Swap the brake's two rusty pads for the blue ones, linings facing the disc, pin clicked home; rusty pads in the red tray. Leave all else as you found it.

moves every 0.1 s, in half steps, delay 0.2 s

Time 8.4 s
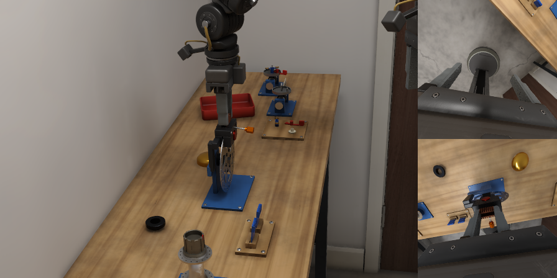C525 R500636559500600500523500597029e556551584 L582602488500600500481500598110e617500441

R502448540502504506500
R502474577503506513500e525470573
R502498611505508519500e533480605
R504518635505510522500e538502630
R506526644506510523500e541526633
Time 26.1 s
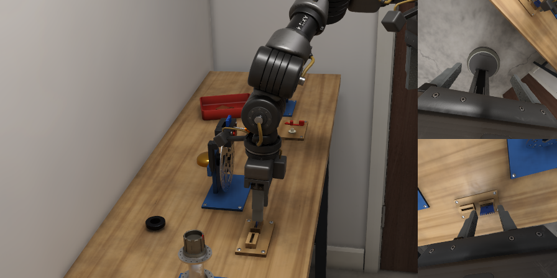C525 R514670519494600502524500597046e552572561 L582602488500600500481500598110e617500441

R500500500500498500460
R500500500500500500460
R500500500500500500465
hold
hold
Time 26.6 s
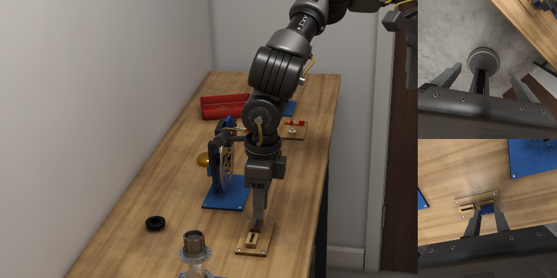C525 R514670519494600502524500597029e552572561 L582602488500600500481500598110e617500441

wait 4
R503476500
R504448499500504500500
R504420499500514500500
R507406499500530500500
R507386499500554500500e511430504
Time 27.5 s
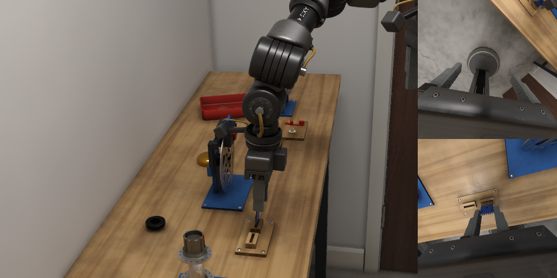C525 R515664519494600502525500597029e552569562 L582602488500600500481500598110e617500441

R507376499500574500500e517420496
R505368503500592497500e527406488
R505372509500604497500e533404483
R498390523500610500500e531416490
R491416536500612500500e524440501
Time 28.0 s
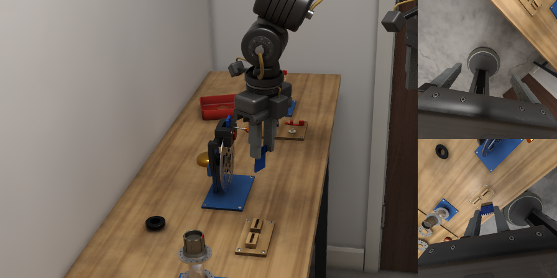C525 R516634519496600504575500567029e556551563 L582602488500600500481500598110e617500441

R480448551499610498500e511474517
R472472560497610500500e503488526
R469492568497610500500e497502534
R467498572498610501500e495504538
R467500572498610501500e492514540
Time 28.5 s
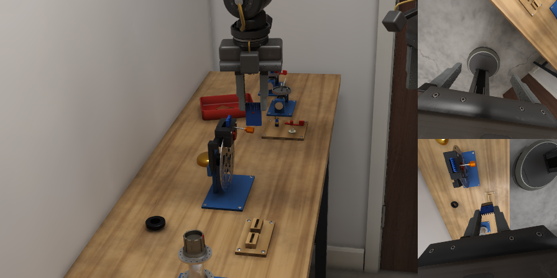C525 R512618530501600504597500477029e560538565 L582602488500600500481500598110e617500441

R467500572500610503500e495514541
R465502574498612504500e492516538
R465500571498610504500e494510531
R469502565500600503500e495514525
R474504559500588503500e493518519
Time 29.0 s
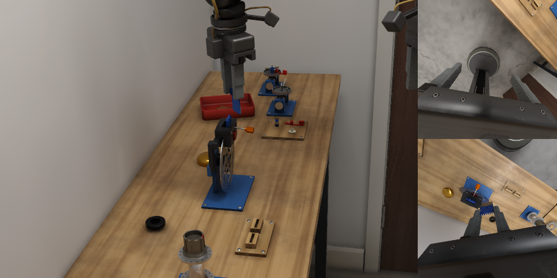C525 R504618548502600501536500407029e559540574 L582602488500600500481500598110e617500441

R481518542501566502500e493524516
R486528527501544502500
R492532512500520500500
R497528503
R502516499
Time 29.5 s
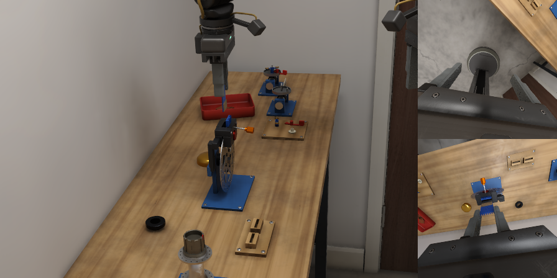C525 R499621559501600500479500402029e557545579 L582602488500600500481500598110e617500441

hold
hold
hold
R500500500
R498508501
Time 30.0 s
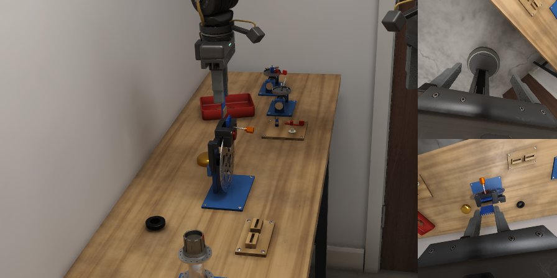C525 R498625560501600500477500403029e556548580 L582602488500600500481500598110e617500441

R498518501501502502500
R501526502
R501528502500500503500
R498526501
R497524500
R497526500
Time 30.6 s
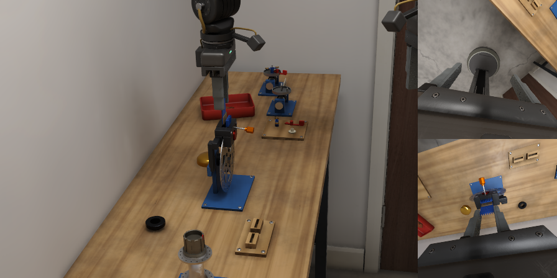C525 R498629560500600500476500403029e556550582 L582602488500600500481500598110e617500441

R497528500
R498526501
R500522500
R500518500
R500512500
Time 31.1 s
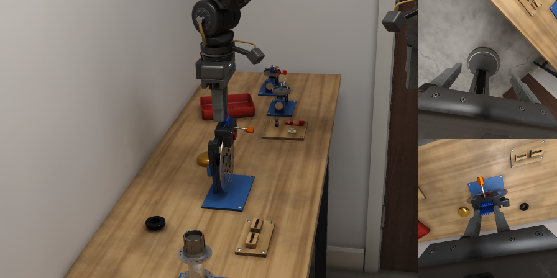C525 R498636560499600500476500403029e555554583 L582602488500600500481500598110e617500441

hold
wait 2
R500502500500500500510
R500502500500500500509
hold
hold
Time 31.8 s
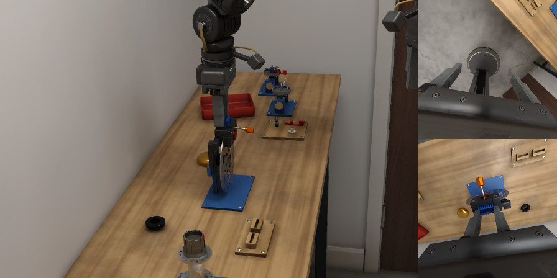C525 R498638560499600500476500403029e554556583 L582602488500600500481500598110e617500441

hold
hold
R503490500
R504474499500500497500
R522468495
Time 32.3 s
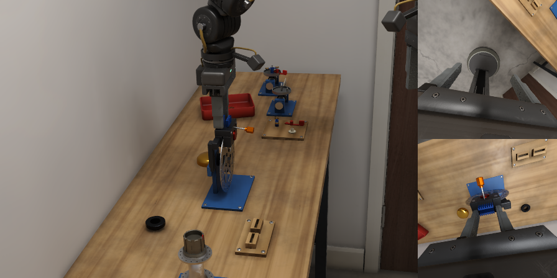C525 R498639560499600500476500403038e554556583 L582602488500600500481500598110e617500441

R551472486e515468542
R578486481500500500462e521470569
R591496478e521480569
R584512482
R561528485
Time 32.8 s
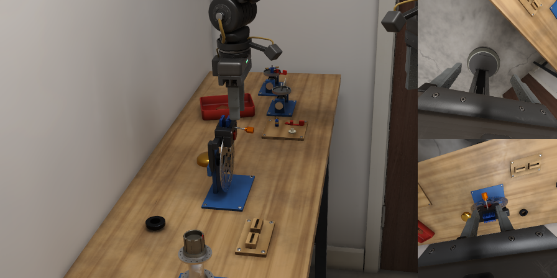C525 R509633557500600500476500403031e557550590 L582602488500600500481500598110e617500441

R536542490
R513548494
R500544500
R494536502
R491524502
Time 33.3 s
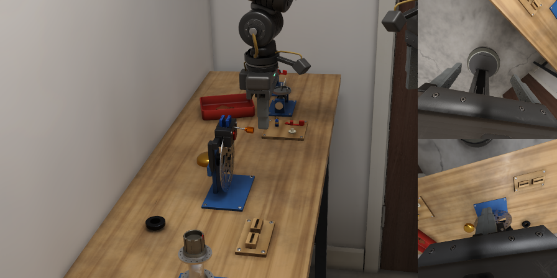C525 R520642555500600500476500403000e558553599 L582602488500600500481500598110e617500441

hold
hold
hold
hold
R497500503
R491498502
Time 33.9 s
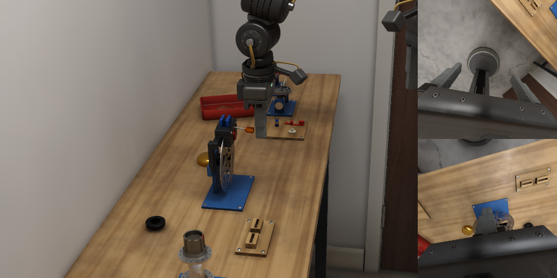C525 R518646555500600500476500403000e557557598 L582602488500600500481500598110e617500441

R488496502
R488492502
R485494504
R480496507
R477500506
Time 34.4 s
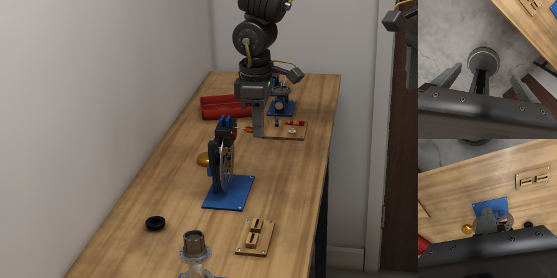C525 R517645555500600500476500403000e557557597 L582602488500600500481500598110e617500441

R470500507500500503500
R471504506
R466502510
R465502511
R468504509
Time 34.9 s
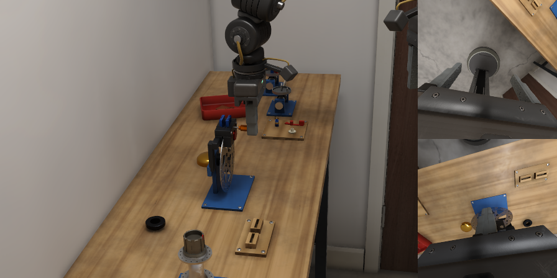C525 R513644556501600500477500403000e556557595 L583602488500600500481500598110e617500441

R477504506
hold
hold
R477504506
hold
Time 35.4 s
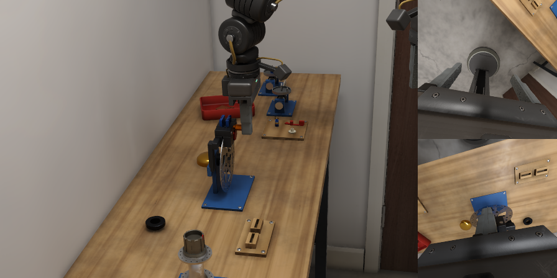C525 R511644557501600500477500403000e556558593 L583602488500600500481500598110e617500441

R485504504e503490503
R500504500
R513494497500500503540
R525476495501500502540
R529438494501500502540
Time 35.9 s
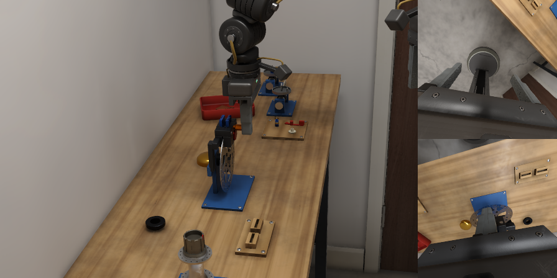C525 R511644557500600500477500403000e556556594 L583602488500600500481500598110e617500441

R525398492500500500540
R519384495500500500540e527418495
R512396495500500500540e529418488
R509424498502500499540e524438488
R504450499502500499540e516462491
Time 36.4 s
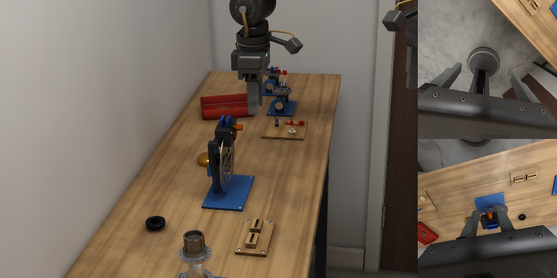C525 R516627555500600500477500403046e560545597 L582602488500600500481500598110e617500441

R503474500500500500535e509478495
hold
R500498500
hold
hold
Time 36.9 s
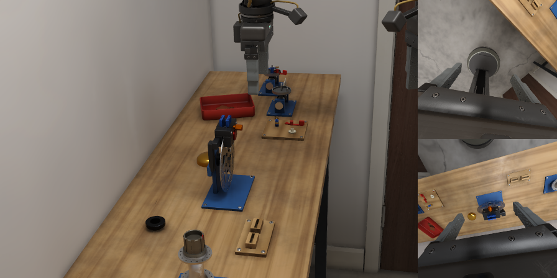C525 R518615555500600500477500403110e564535595 L582602488500600500481500598110e617500441

hold
hold
hold
hold
hold
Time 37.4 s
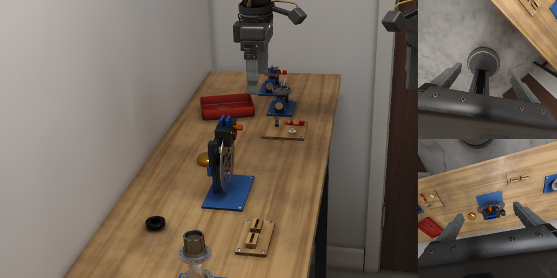C525 R518615555500600500477500403110e564535595 L582602488500600500481500598110e617500441

hold
hold
hold
hold
hold
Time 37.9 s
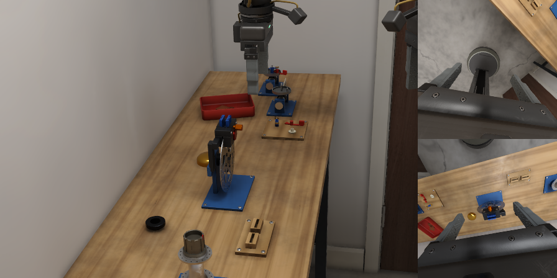C525 R518616555500600500477500403110e564535595 L582602488500600500481500598110e617500441

done
